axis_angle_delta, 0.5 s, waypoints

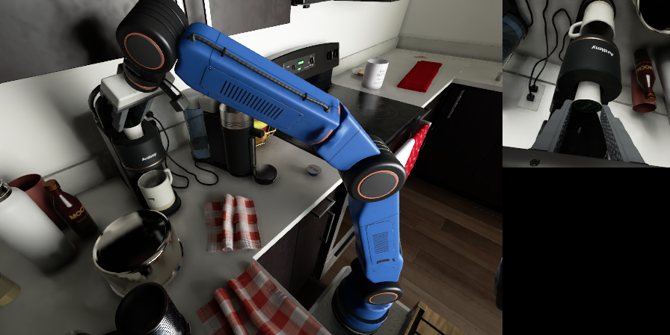R 851 402 317, 68 16 -71, -23 97 0, 48. Camera 266 524 574, 58 -51 -63, -68 -73 -4

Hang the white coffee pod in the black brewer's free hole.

position: 0.0 0.0 -2.1; rotation: -0.97 -0.08 0.24 0.3; gripper: 4.5
